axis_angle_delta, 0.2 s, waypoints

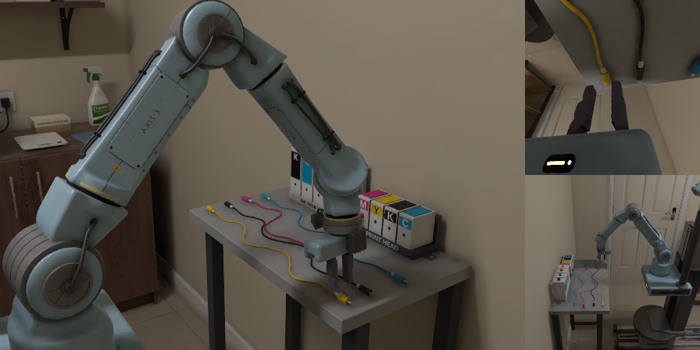R 534 -101 44, 1 -14 -99, 100 4 1, 24. Camera -62 -721 525, 53 79 -32, 83 -55 0

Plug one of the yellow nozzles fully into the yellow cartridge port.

position: -0.3 -0.3 -0.5; rotation: 0.00 0.02 -1.00 2.7
